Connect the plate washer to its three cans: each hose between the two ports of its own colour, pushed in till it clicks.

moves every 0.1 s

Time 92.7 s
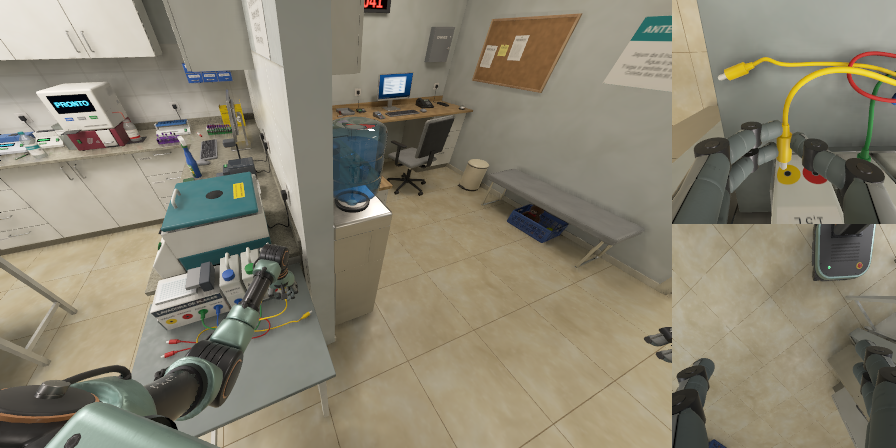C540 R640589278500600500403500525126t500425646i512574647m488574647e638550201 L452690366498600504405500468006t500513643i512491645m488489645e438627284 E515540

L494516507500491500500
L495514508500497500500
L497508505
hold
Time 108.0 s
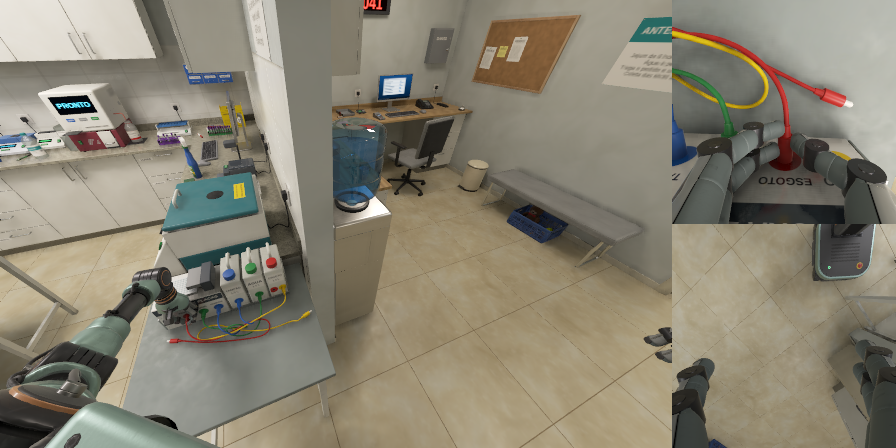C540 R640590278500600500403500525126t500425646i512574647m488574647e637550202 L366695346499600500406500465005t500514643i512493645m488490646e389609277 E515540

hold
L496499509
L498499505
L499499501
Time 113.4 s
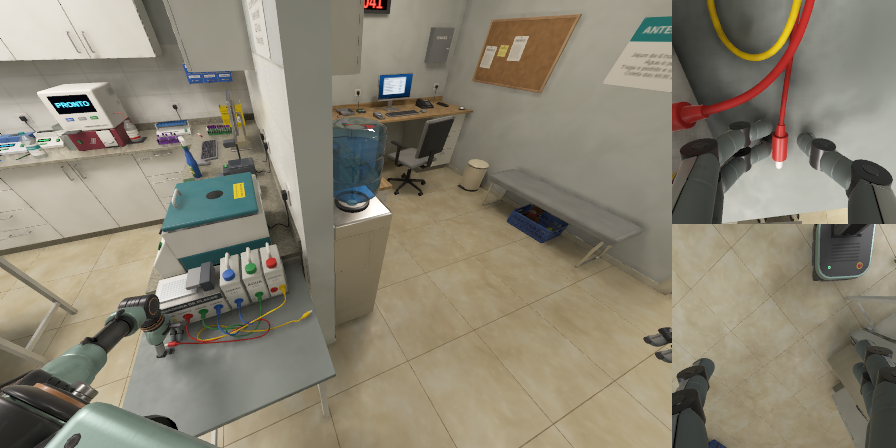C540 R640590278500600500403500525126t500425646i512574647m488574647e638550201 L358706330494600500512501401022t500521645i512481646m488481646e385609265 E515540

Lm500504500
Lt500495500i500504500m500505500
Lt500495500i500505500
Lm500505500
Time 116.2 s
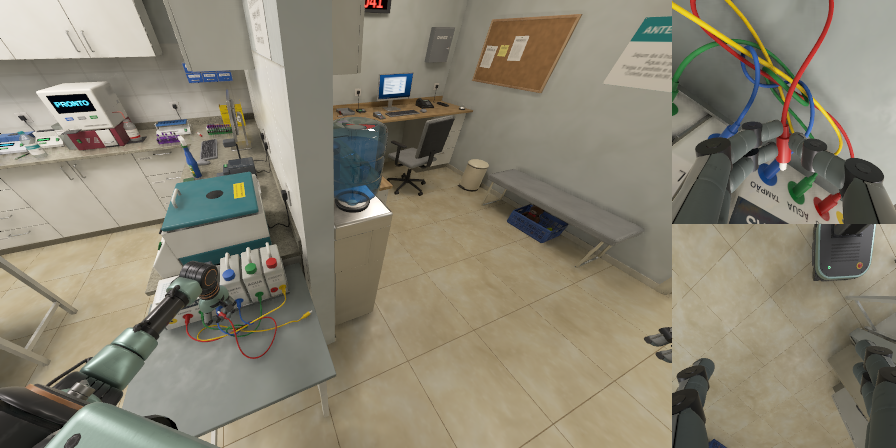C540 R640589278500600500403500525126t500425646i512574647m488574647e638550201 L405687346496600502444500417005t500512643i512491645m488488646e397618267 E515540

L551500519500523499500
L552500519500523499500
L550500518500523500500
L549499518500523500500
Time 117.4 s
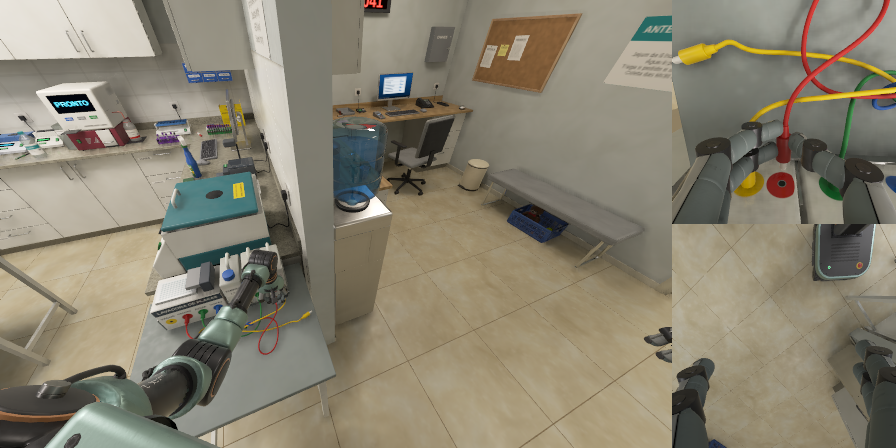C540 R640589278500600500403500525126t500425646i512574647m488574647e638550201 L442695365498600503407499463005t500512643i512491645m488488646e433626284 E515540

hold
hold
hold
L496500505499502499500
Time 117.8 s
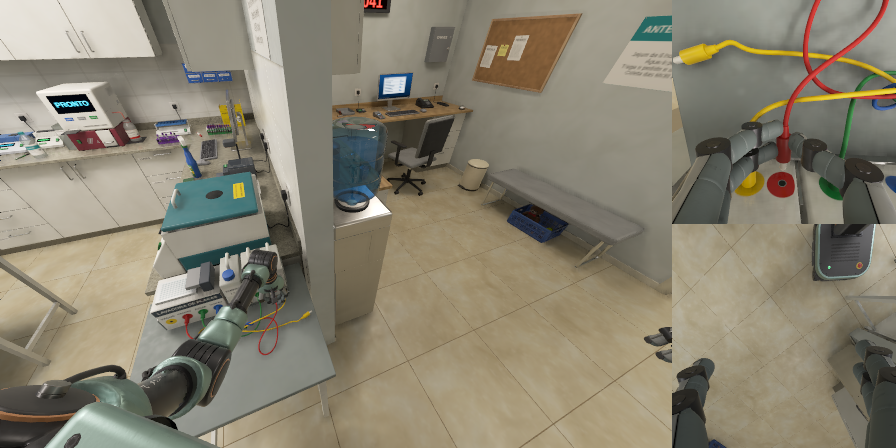C540 R640589278500600500403500525126t500425646i512574647m488574647e638550201 L442695365498600503407500463005t500512643i512491645m488488646e432626284 E515540

L494500509498502499500
L494499510
L496499508
L496499507
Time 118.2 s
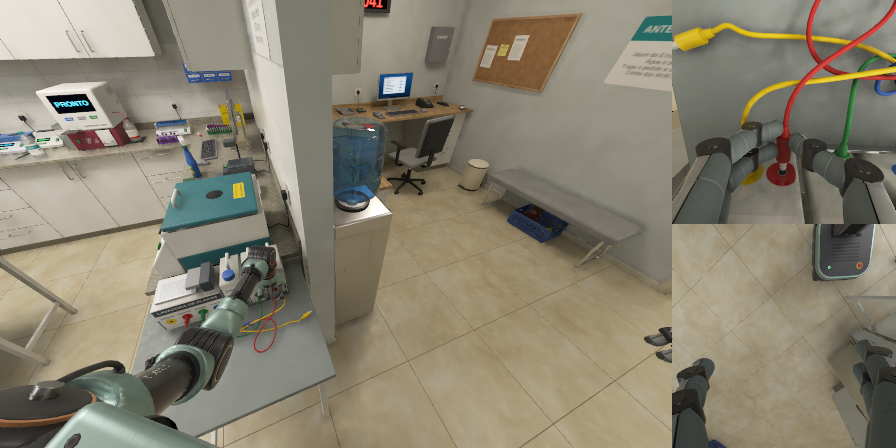C540 R640589278500600500403500525126t500425646i512574647m488574647e638550201 L440695369499600501406500465005t500512643i512491645m488488646e433623289 E515540

L496499508
L496499507
L496498508
L496499508
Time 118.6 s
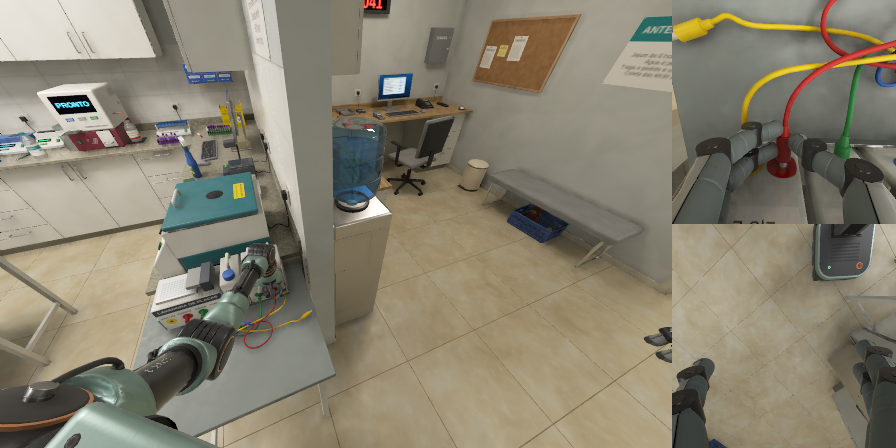C540 R640589278500600500403500525126t500425646i512574647m488574647e637550202 L439695372499600501406499465005t500512643i512491646m488488646e433621294 E515540

hold
hold
hold
hold
L496499506
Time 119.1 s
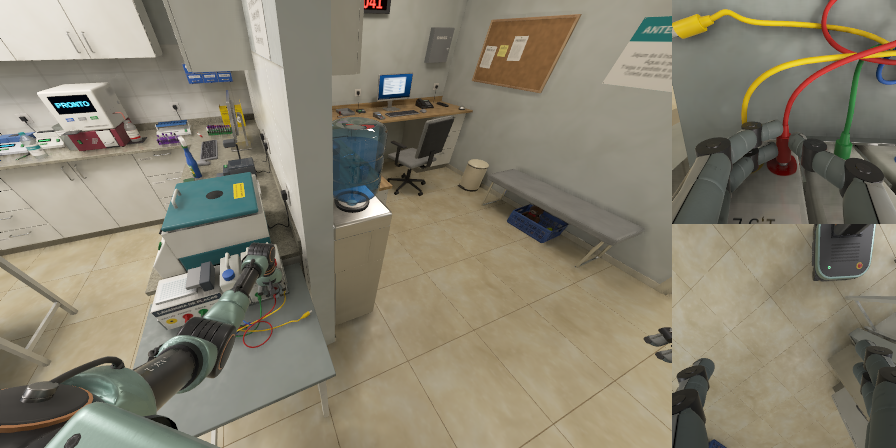C540 R640589278500600500403500525126t500425646i512574647m488574647e637550201 L439695372499600501406499465005t500512643i512491646m488488646e434620294 E515540

L495499509
L495498512
L494498513
L493498515
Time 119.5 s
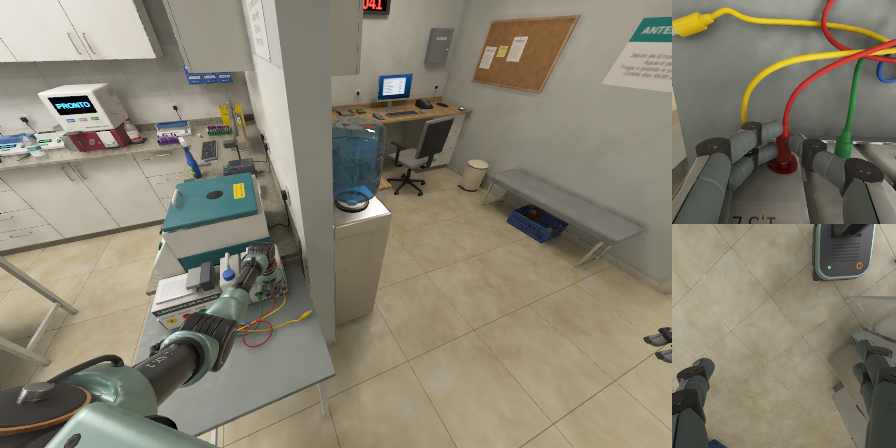C540 R640590278500600500403500525126t500425646i512574647m488574647e637550202 L438695374499600500406499465005t500512643i512491646m488488646e434619298 E515540

L492498517
L493499516
hold
L495498511
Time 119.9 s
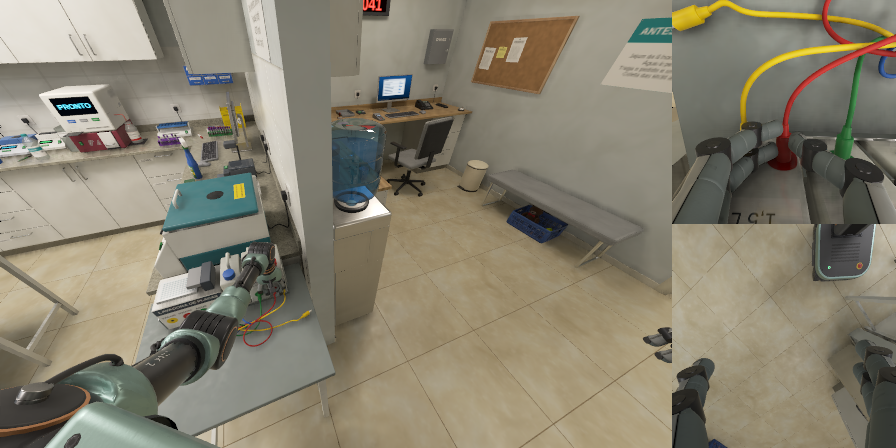C540 R640590279500600500403500525126t500425646i512574647m488574647e637550203 L437695376499600502406499465005t500512643i512491646m488488646e434618299 E515540

L497498506
L499498502
L500498498
L500498497
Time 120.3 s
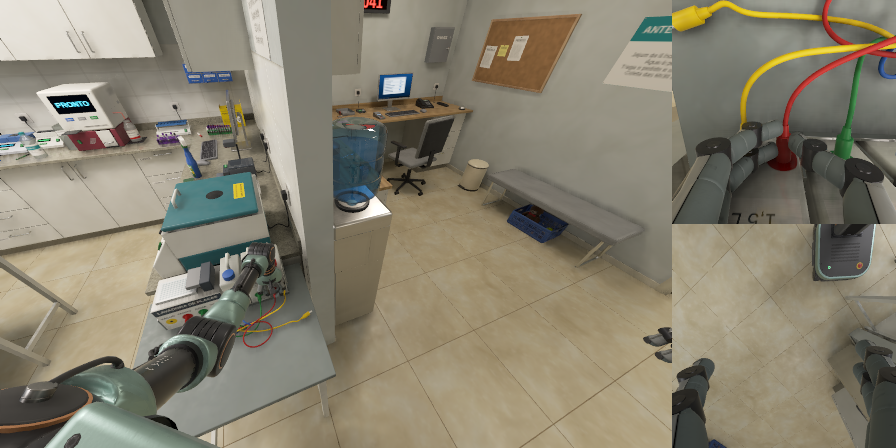C540 R640589278500600500403500525126t500425646i512574647m488574647e638550201 L439695373499600502406499465005t500512643i512491646m488488646e434620294 E515540

hold
hold
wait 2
L499499499t500468479i500527484
Lt500476486i500519489m500521489
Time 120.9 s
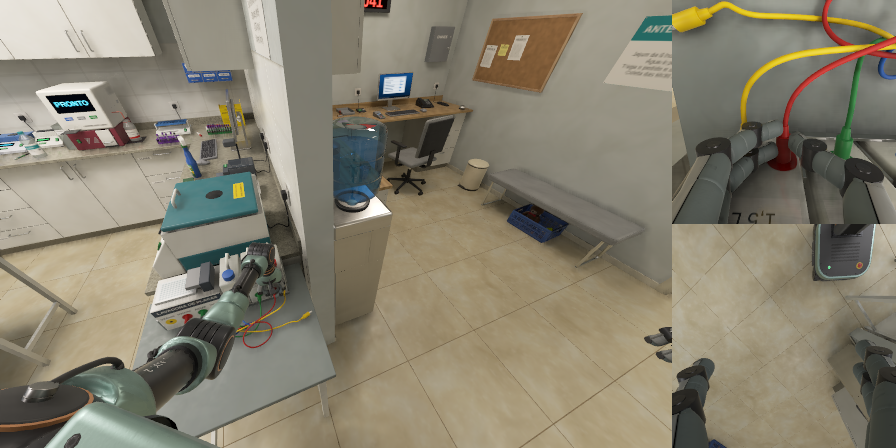C540 R640589278500600500403500525126t500425646i512574647m488574647e638550200 L439695372499600502406499465005t500512643i512491646m488488646e434621293 E515540

L499499499t500493497i500503497m500505497
Lt500507502i500491500m500494500
Lt500509503i500489501m500493501
Lt500510503i500489502m500493501
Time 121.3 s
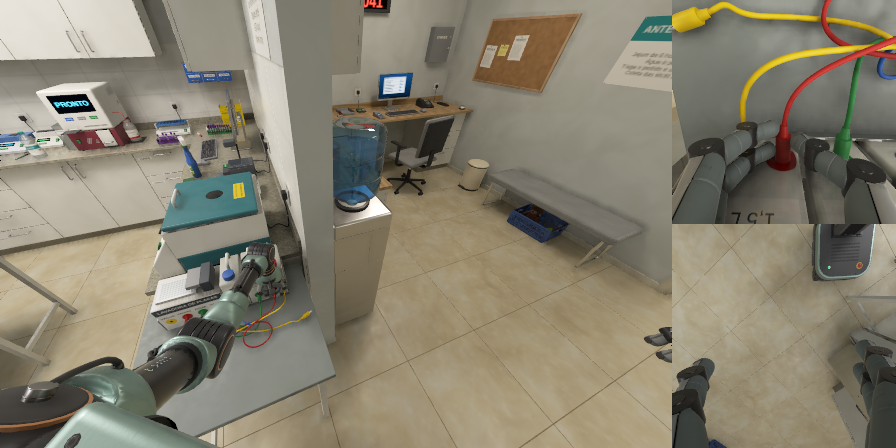C540 R640589278500600500403500525126t500425646i512574647m488574647e638550201 L438695372499600502406499465014t500516644i512485645m488484646e433620293 E515540

L500498499t500508502i500492501m500492501
L502490493t500504500i500496500m500492501
L505482488500501500500t500501500i500499500m500492501
L506481489501506500500m500497500
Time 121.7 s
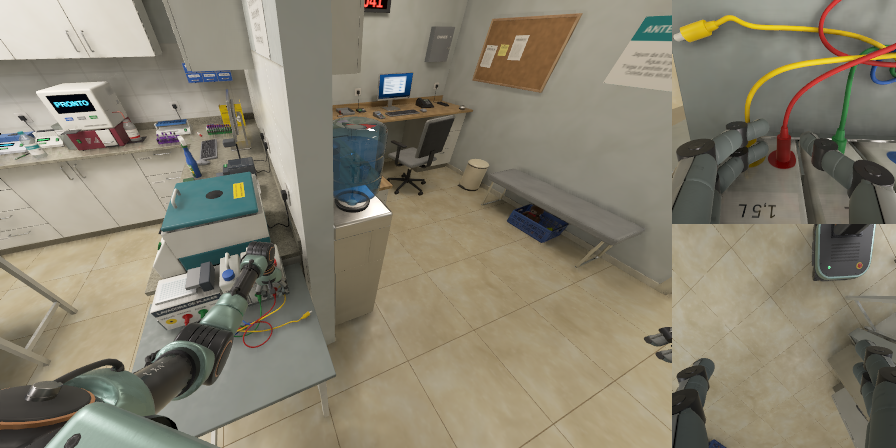C540 R640589278500600500403500525126t500425646i512574647m488574647e638550200 L440691370499600502406499465028t500523646i512478646m488477647e432622290 E515540

L509483492501512500500m500501500
L518490490500523500500
L527497486500533500500m500502500
L533500483501540500500
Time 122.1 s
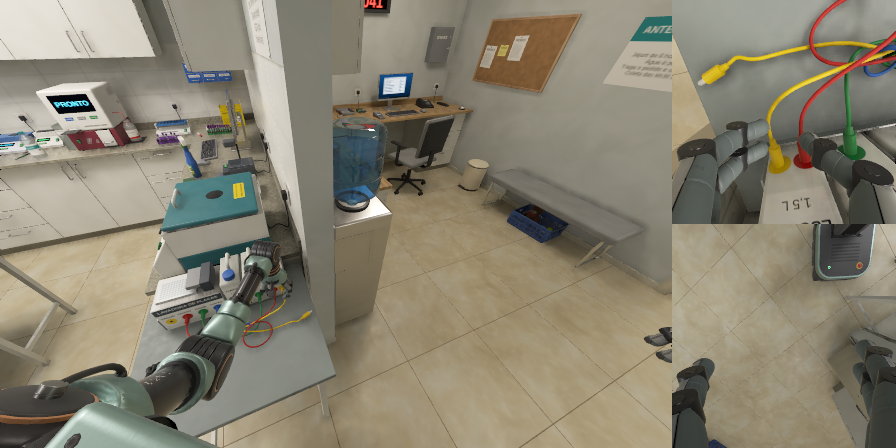C540 R640589278500600500403500525126t500425646i512574647m488574647e638550201 L447687366499600503400499496028t500523646i512478647m488478647e435626286 E515540

L535499482501542499500
L534499482500542499500
L533500482500542499500
L529501486501537499500
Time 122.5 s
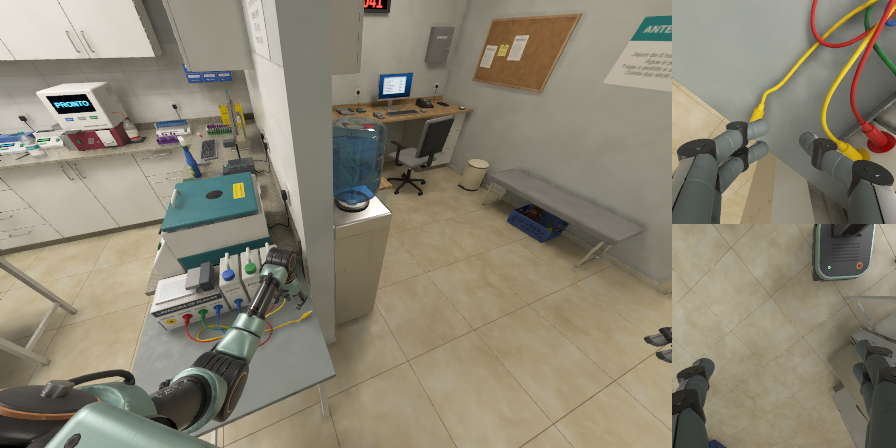C540 R640589278500600500403500525126t500425646i512574647m488574647e638550201 L462687359502600503416500555027t500523646i512478647m488478647e443630279 E515540

L523503488501530499500
L513505493500517500500
L505507496500508500500
L501505499
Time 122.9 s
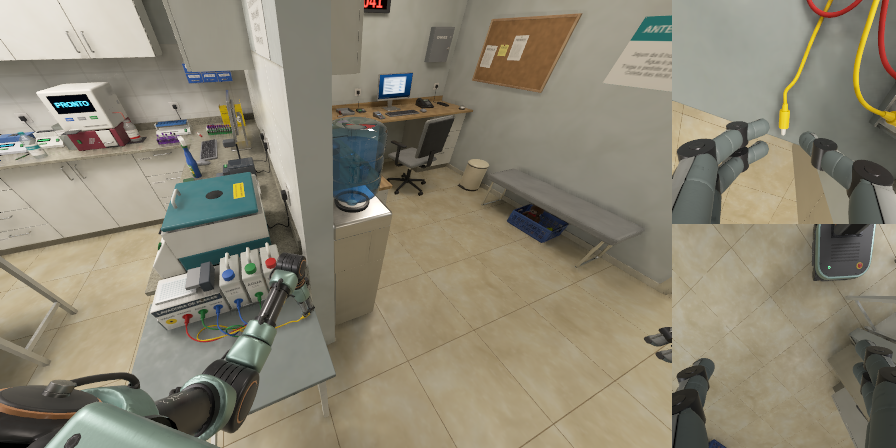C540 R640589278500600500403500525126t500425646i512574647m488574647e637550201 L469689356503600503436500577027t500523646i512478647m488478647e448631277 E515540

hold
hold
L498499499
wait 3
L497500500
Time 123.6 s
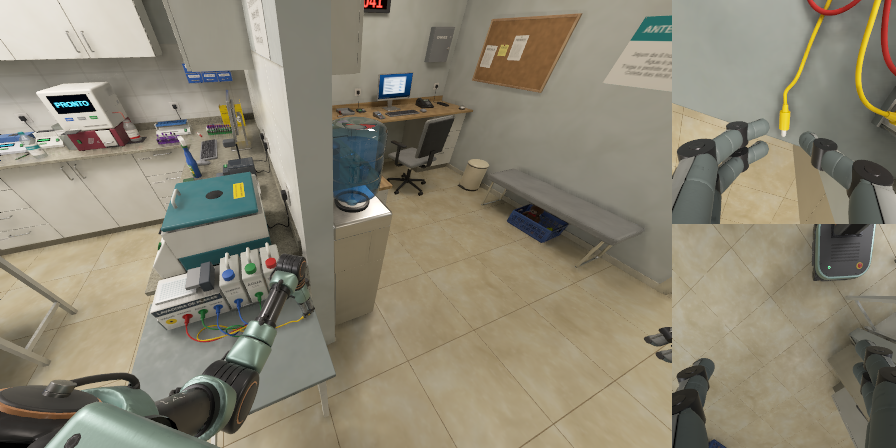C540 R640589278500600500403500525126t500425646i512574647m488574647e638550201 L469690356504600503436500577027t500523646i512478647m488478647e448631276 E515540

hold
hold
hold
L500510499t500497499i500502500m500502500
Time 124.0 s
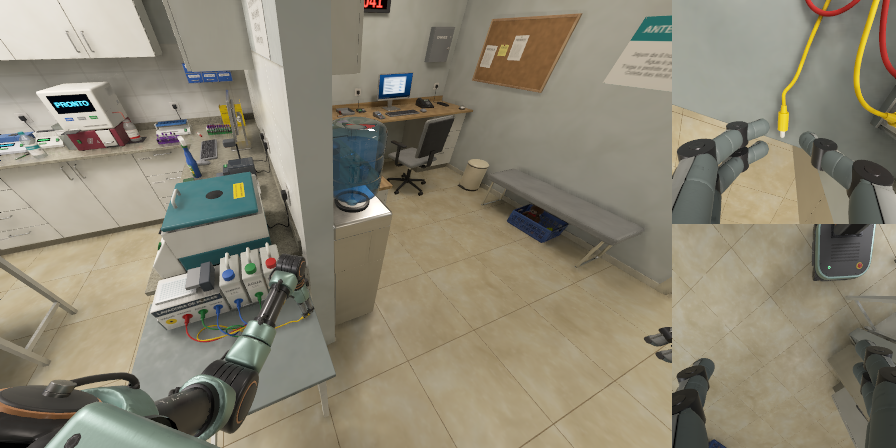C540 R640589278500600500403500525126t500425646i512574647m488574647e638550201 L469690356504600503436500577027t500523646i512478647m488478647e447631276 E515540

L500522499t500492497i500505498m500506498
L500527499t500496499i500502499m500502499
L499526499501500499500t500493498i500505499m500506499
L499520499t500503501i500499501m500499501
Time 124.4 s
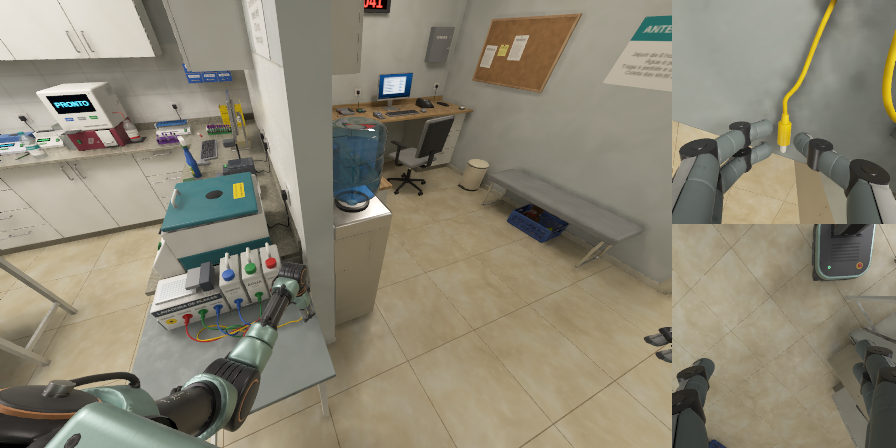C540 R640589278500600500403500525126t500425646i512574647m488574647e638550201 L469700356504600503436500577018t500517644i512482645m488482646e448630277 E515540

L499515499
L499510500
L499508499t500502501
L499504499
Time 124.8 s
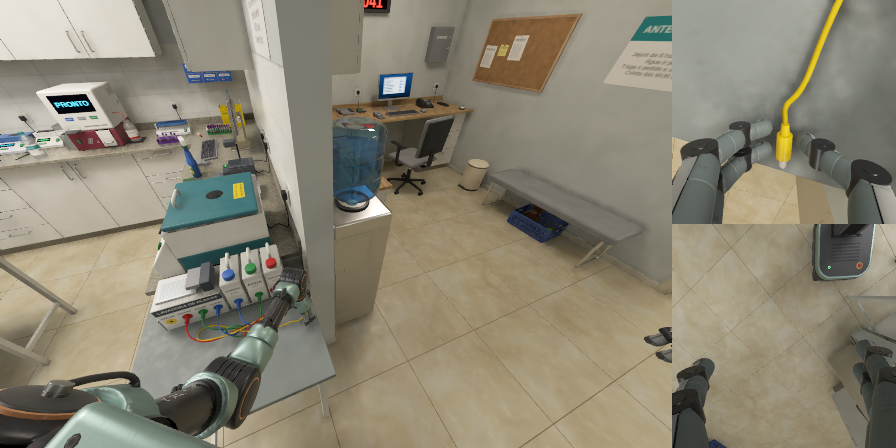C540 R640589278500600500403500525126t500425646i512574647m488574647e638550201 L469706356504600503436500577022t500520645i512481646m488481646e448630278 E515540

hold
Li500499501
hold
L499503499
L499505499
L499507499t500497500i500503501m500504500
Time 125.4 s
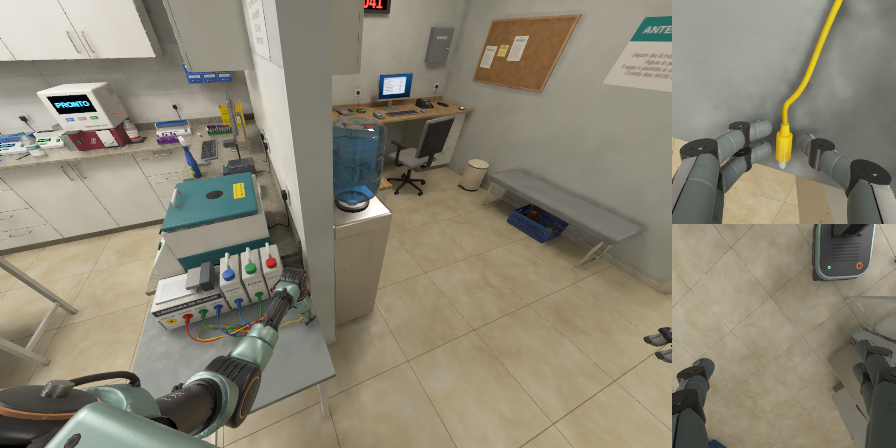C540 R640589278500600500403500525126t500425646i512574647m488574647e638550201 L469706356504600504436500577021t500520645i512481646m488481647e448630279 E515540

Lt500496500m500505500
hold
Lt500496500i500504501m500505500
Lt500496500m500505500
